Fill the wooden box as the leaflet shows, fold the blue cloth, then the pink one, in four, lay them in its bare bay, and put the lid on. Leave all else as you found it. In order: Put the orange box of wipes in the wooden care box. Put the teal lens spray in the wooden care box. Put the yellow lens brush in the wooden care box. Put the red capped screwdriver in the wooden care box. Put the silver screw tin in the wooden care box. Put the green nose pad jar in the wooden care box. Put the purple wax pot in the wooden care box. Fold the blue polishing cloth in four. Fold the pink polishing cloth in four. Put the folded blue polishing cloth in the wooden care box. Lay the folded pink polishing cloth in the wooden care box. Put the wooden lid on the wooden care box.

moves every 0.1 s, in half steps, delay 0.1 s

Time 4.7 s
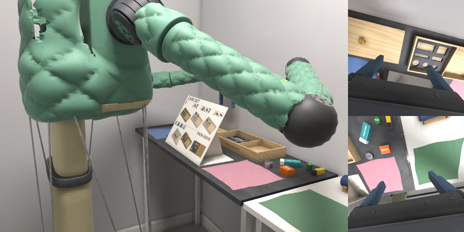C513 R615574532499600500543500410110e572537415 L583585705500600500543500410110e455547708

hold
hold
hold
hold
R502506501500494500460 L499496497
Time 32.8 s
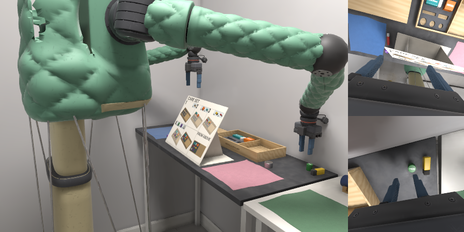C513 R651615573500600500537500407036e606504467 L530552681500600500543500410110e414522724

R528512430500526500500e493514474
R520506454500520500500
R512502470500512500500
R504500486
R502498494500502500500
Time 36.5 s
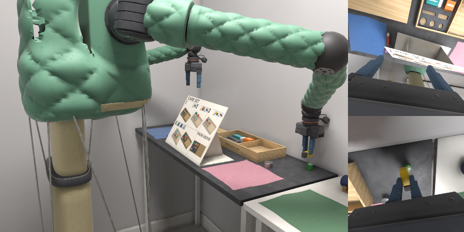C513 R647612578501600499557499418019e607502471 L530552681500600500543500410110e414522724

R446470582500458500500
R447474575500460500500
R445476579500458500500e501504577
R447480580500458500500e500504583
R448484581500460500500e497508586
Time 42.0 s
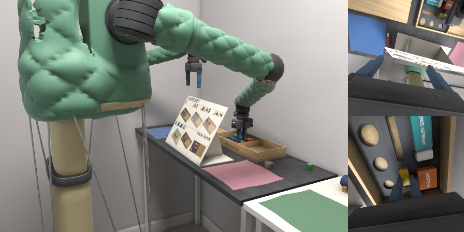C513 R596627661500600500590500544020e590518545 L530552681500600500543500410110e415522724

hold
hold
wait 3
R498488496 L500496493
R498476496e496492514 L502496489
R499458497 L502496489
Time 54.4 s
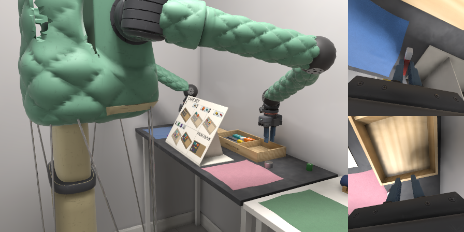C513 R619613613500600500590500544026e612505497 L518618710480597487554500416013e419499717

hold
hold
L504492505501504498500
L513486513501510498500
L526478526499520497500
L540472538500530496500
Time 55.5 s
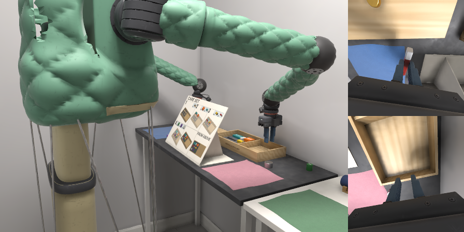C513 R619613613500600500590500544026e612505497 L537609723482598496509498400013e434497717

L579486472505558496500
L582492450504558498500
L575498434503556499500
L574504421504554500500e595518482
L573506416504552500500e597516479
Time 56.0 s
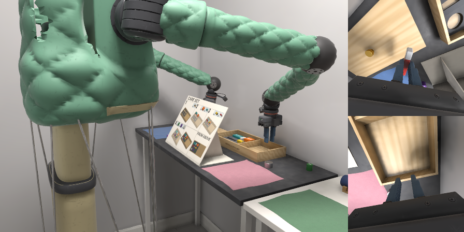C513 R619613613500600500590500544026e612505497 L558607712486599508457501410013e452500715

L573506416503550502500e597518474
L570508417503548502500e599520471
L570508417505548503500e600522467
L568508420504548505500e599518464
L556510431504540505500
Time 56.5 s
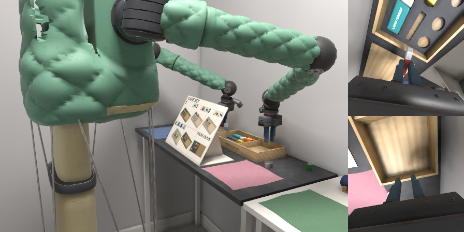C513 R619613613500600500590500544026e612504497 L578610690489598517421502438013e474502709

L544512445502532504500
L523518467502518501500
L508520484502508501500
L499512494
hold
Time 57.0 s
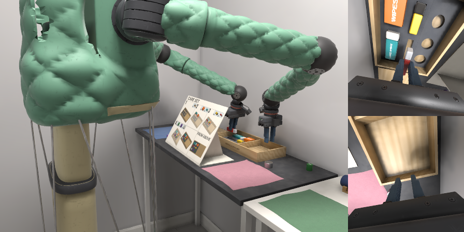C513 R619613613500600500590500544026e612504497 L586616681489597522410500456013e483505705

hold
L500496496
hold
hold
L498498499
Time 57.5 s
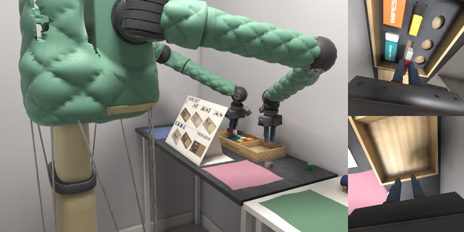C513 R619613613500600500590500544026e612504497 L586616681490597522410500455013e483506704

L497504498500502500500
L498508496
L498508496
L498506496
L498506496498500499500
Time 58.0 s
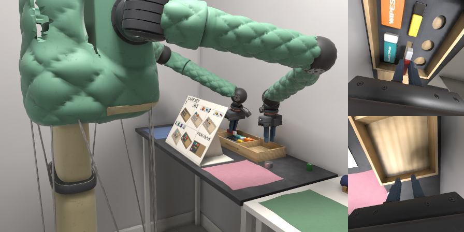C513 R619613613500600500590500544026e612504497 L586618681490597522410500456013e483507704

L498508496
L499508497500500500500
L499508497
L499508497
L497510498
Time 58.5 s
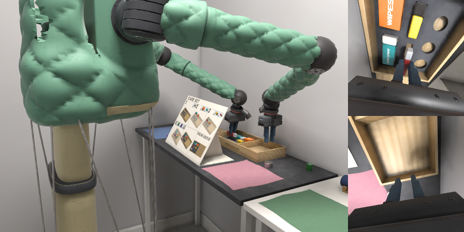C513 R619613613500600500590500544026e612504497 L586621681490597521410500456013e483509703

L497508498
L498506499
L499506497
L499508497
L499508497
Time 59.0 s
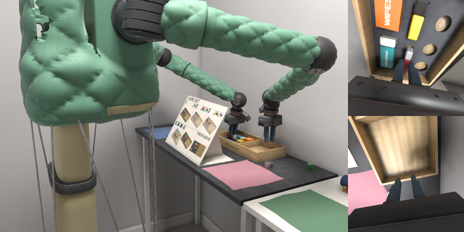C513 R619613613500600500590500544026e612504497 L586624681490597521410500456013e484510703

L499508497
L499508497
L498508499e520510487
L497506498
hold
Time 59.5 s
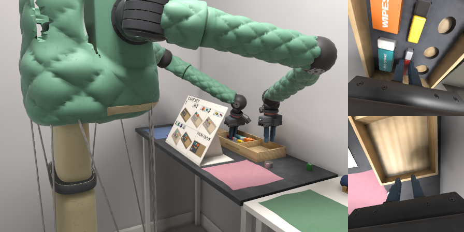C513 R619613613500600500590500544026e612504497 L586627681490597521410500456013e485511702

hold
hold
L499496497500500500510
L499496497500500500507
hold
hold
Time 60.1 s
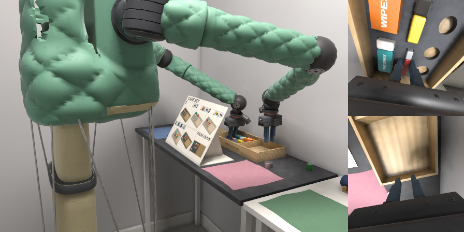C513 R619613613500600500590500544026e612504497 L586627681490597521410500456020e485511702

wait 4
R496494491500504500538 L499486497
R493492481500510500500 L499474497
R489490465500520500500 L499456497
R485490450500528500500 L498444496
R481492438500534500500e505502456 L498448496
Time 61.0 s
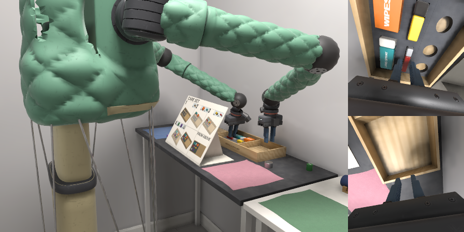C513 R617612608500600499594500535030e613503490 L586621681490597521410500456020e483508704

R479500432500538500500e504502453 L497466498
R479510432500542500500 L499484497
R480516435500540500500
R481522440500536500500
R485522450500532500500 L498496499
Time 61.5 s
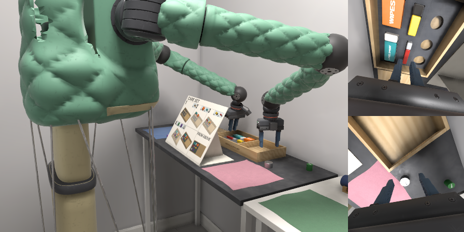C513 R612614591501600500600499500064e614505475 L586616680490597521410500456020e482506705

R489516465500522500500
R491510477500514500500
R494506487
hold
hold
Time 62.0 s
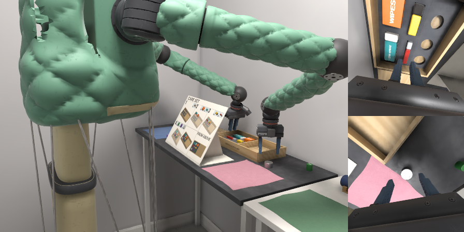C513 R610618585501600500599499484064e614507471 L586615681490597521410500456020e482506705

R499496497
hold
hold
R498496499
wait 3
R500508496502500501500
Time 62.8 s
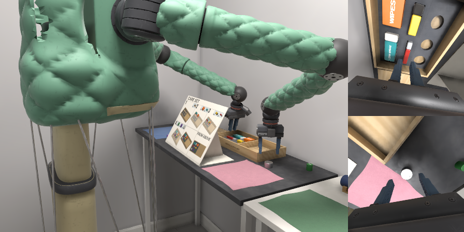C513 R610618585501600500599499485064e614507471 L586615681490597521410500456020e482506705

R502522494e496518514
R500540493e494526517
R500546493e493530519
R499544494
R499530497
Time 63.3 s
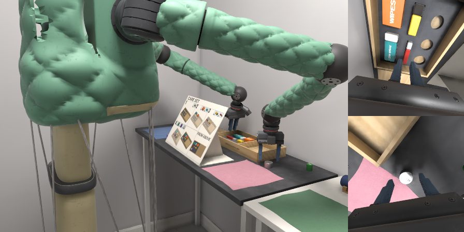C513 R611628584500600500599500485064e613512472 L586616681490597521410500456020e482506705

R498512499
R498502496
hold
R498498496500500500460
R498498499500500500460
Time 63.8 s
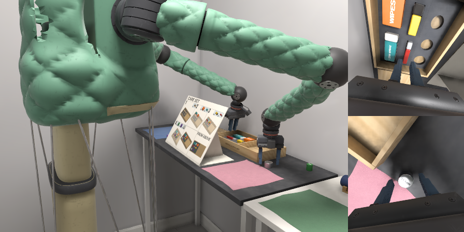C513 R610630584500600500599500485064e612513472 L586615681490597521410500456020e482506705

R498498499500500500460
R499496497500500500460
R499496497500500500463
hold
hold
hold
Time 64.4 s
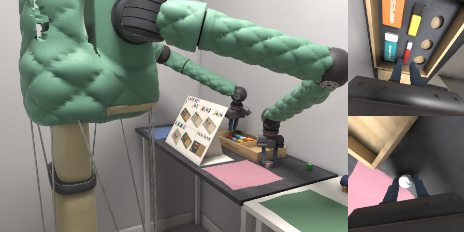C513 R611630584500600500599500485036e612513472 L586615681490597521410500456020e482506705

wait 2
R499486497 L494488494
R498470499 L488476492
R497446505502504501500 L480454487498500499500e493480507
R490426515502510501500 L470434483495500497500
R485418535500520500500e507472530 L462416478495500497500
R474418555497530501500e505474551 L456408476494500498500
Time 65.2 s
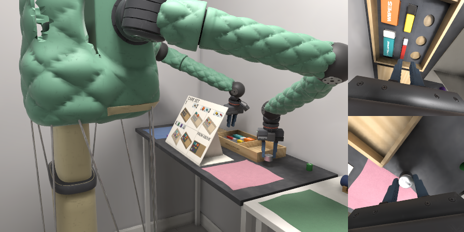C513 R609618587500600501598500480036e614507473 L581605678492598519410501456020e474499709

R471420572499538502500e503480566 L454406475494500498500
R468428577500542500500 L456404476492500497500
R469430578500544500500 L458404473492500497500
R469430575500544500500 L458402473494500498500
R467434578500544500500e492492580 L455402471494500498500e465466511
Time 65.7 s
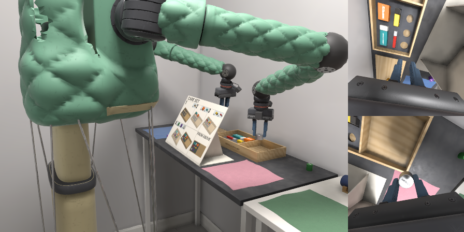C513 R602598606500600500584500446036e614501488 L570581672495599513410501457020e460489715

R465442580500544500500e488492585 L453402470494500498500e461464513
R466452583502544501500e484498587 L450406470492500497500e460470510
R466466583502544501500e479508589 L444412469492500497500e457476511
R466480583500544500500e474516593 L437420465492500497500
R465494580500544500500e471520590 L430436460490500496500
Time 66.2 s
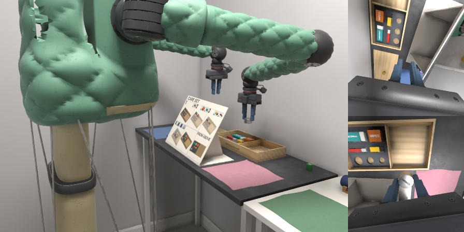C513 R593586629499600500555500417036e611500509 L556557665498600507410501457020e445480718

R464506582500546500500 L429462459489498498500
R466516583501544498500 L437490465491500499500
R466532583501544498500 L456506472496500500500
R465544584503544499500e445542600 L474510481
R466552583503544499500 L489506488
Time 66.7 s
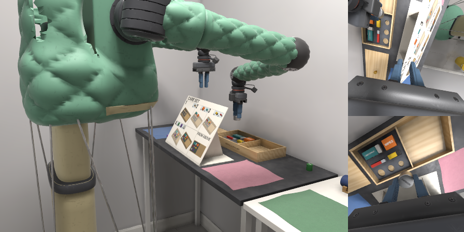C513 R584592652499600499516500401036e600507531 L541552657500600501410501456020e433481719

R467556581501544498500
R465558580500542500500 L498498496498500499500
R465558577500540500500e417550596
R471552564501534498500e423540584 L498496496500500500500
R478546550504526498500e431536570
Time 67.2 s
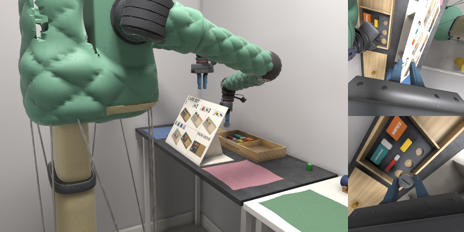C513 R575607674499600499478499402036e584518553 L540553657500600500410500456020e432481719

R487538527503516499500
R496528507501506498500
R501512498501502498500
hold
hold
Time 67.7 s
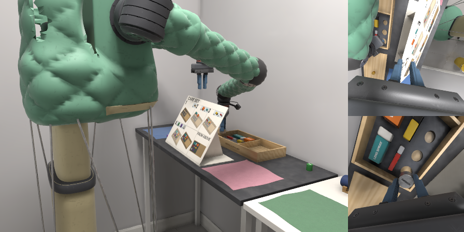C513 R573615680500600500468500405036e578522557 L541552656500600500410500456020e433481719

R498498496
hold
hold
L498498496
hold
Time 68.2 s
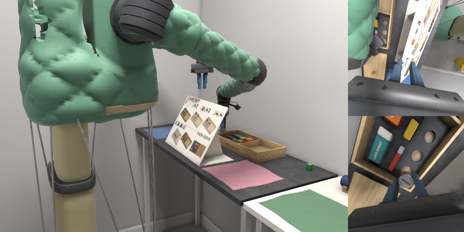C513 R573616680500600500468500405036e578522557 L540553657500600500410500456020e432481719

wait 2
R498498496
R497502498
R497506498
R498508496
R498508496 L499498497
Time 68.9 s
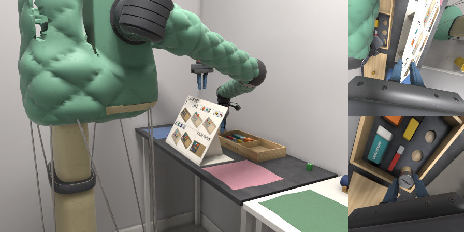C513 R573617680500600500468500405036e578523558 L540553656500600500410500456020e432481719

R498508496
R498508496
R499508497
R499506497
R498508496
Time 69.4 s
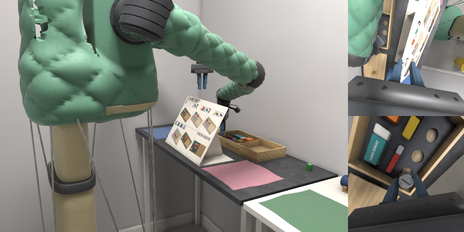C513 R573620680500600500468500405036e576525558 L540553657500600500410500456020e432481719

R498508496
R498508496
R499508497
R499508497
R499508497
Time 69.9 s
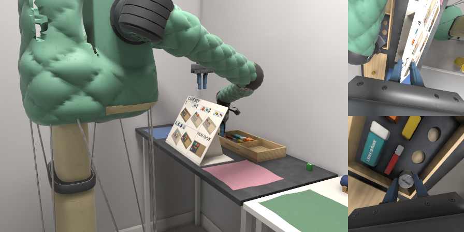C513 R573623680500600500468500405036e575527558 L540553657500600500410500456020e432481719

R498508496
R498506496
R499506497
R499508497
R499506497
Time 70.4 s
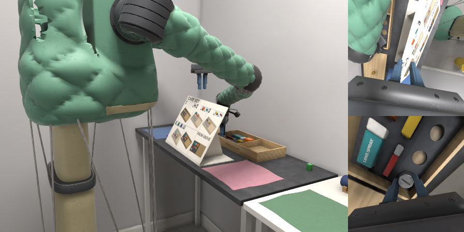C513 R573626680500600500468500405036e574529559 L540553657500600500410500456020e432481719

R500502496
hold
hold
R498496496500500500510
R498496496500500500507
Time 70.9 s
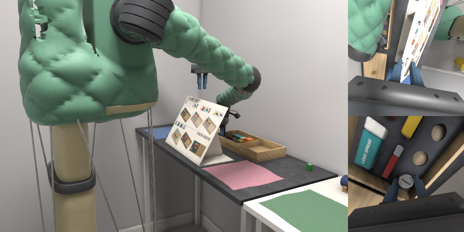C513 R573628680500600500468500405036e573529559 L540553657500600500410500456020e432481719

hold
hold
hold
hold
R499484497
R500470496e492486516
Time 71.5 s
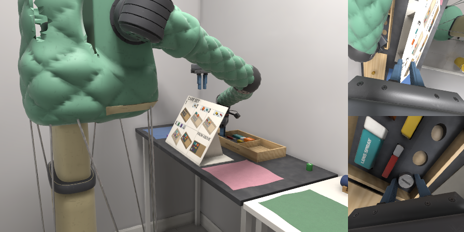C513 R573627680500600500468500405043e574529559 L540553657500600500410500456020e432481719

R506448487500494500500
R515436476500488500508
R531440456500476500500
R544456438500464500500e544476457
R554470427500456500500e546480451
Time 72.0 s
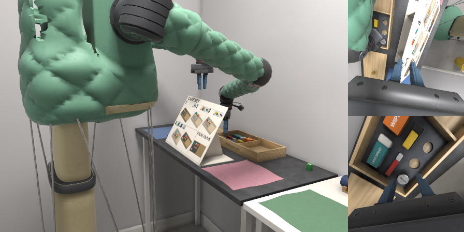C513 R579614671500600500484500401051e586520549 L540553656500600500410500456020e433481719

R556478424500454500500e542486446
R556482420500454500500e540488445
R555480421500454500500e537486445
R556480424500454500500e533488445
R558482421499452502500e531490444
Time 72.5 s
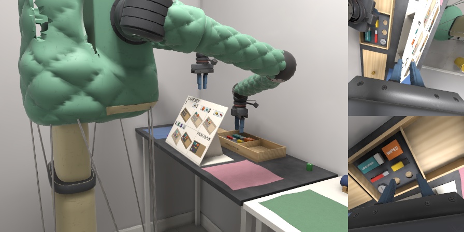C513 R594610651500600501527501404051e599514530 L540553657500600500410500456020e432481719

R558484421499454502500e528488445
R558486421500454500500
R554490423500454500500
R556494420498452499500
R554496423498454499500e516492453
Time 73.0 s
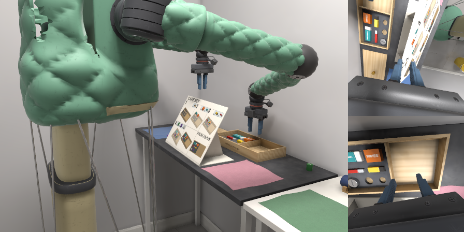C513 R610607631500600500565500424051e608510510 L540553656500600500410500456020e432481719

R556498424500454500500e514490452
R557500422500454500500e512494451
R558506421500454500500e510500447
R557510422500454500500e507506455
R556512424500454500500e505504458
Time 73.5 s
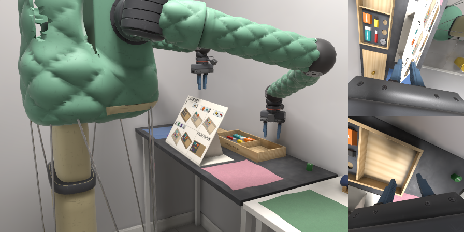C513 R625609611500600500591500458051e613506492 L540553656500600500410500456020e432481719

R554512423500454500500e504504457
R554514423500454500500e503506459
R558516421500454500500e501508458
R556516424501454498500e501506465
R558516421501454498500
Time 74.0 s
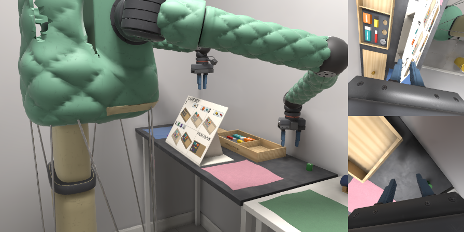C513 R640613591500600500600500500051e614505477 L540553656500600500410500456020e431481719

R554516423500454500500
R549514431500460500500
R540510445500468500500
R528506461500476500500
R517504473499484497500e498506506
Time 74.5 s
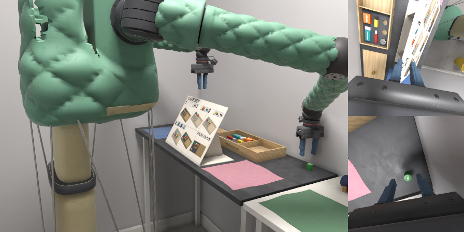C513 R652617575499600500594501533051e614506467 L540553656500600500410500456020e431481719

R507500485e500504514
hold
hold
hold
R497508498
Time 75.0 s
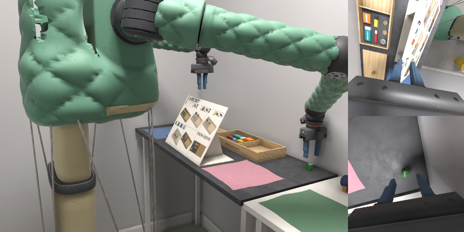C513 R653618574500600500593500536051e614505466 L540553657500600500410500456020e431481719

R495520497502500501500
R495536497
R497544498
R494540498
R498528496e497520531
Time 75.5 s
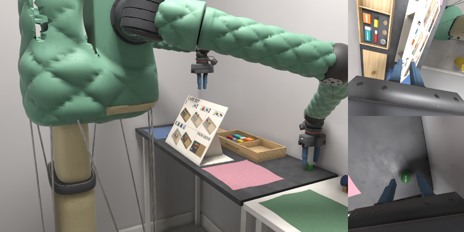C513 R653627574499600500593500536051e613511468 L540553656500600500410500456020e431481719

R499512497e497514527
L498496496
hold
R498498496500500500460
R497498498500500500460
